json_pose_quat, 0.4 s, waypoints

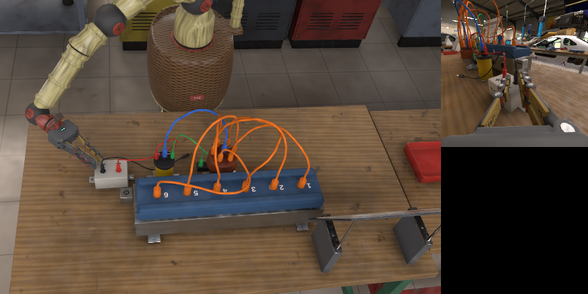R 574 -425 909, 74 67 -8, 67 -74 7, 19. Base. Camera 1589 -351 2262, -59 21 -78, 20 97 11
{"arm": {"position": [0.574, -0.425, 0.909], "rotation": [0.222, -0.676, -0.285, -0.642], "gripper": 0.019}, "base": [0.000, 0.000, 0.000]}

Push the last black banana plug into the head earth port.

{"arm": {"position": [0.544, -0.408, 0.921], "rotation": [0.091, -0.643, -0.473, -0.595], "gripper": 0.038}}
